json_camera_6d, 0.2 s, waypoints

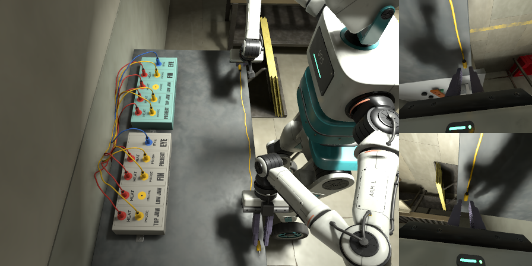R 187 -314 1320, 0 -3 100, -100 -1 0, 21. L 186 328 896, -1 93 37, 100 1 1, 21. Base. Camera 971, 1 -55 -83
{"right": {"position": [0.187, -0.314, 1.320], "rotation": [-0.009, 1.000, 0.029, -1.000, -0.009, -0.003], "gripper": 0.021}, "left": {"position": [0.186, 0.328, 0.896], "rotation": [-0.009, -0.370, 0.929, 1.000, 0.008, 0.012], "gripper": 0.021}, "base": [0.000, 0.000, 0.000]}

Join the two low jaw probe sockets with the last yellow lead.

{"right": {"position": [0.187, -0.308, 1.329], "rotation": [0.004, 1.000, 0.029, -1.000, 0.004, -0.001], "gripper": 0.021}, "left": {"position": [0.185, 0.334, 0.904], "rotation": [-0.009, -0.371, 0.929, 1.000, 0.007, 0.012], "gripper": 0.021}, "base": [0.000, 0.000, 0.000]}
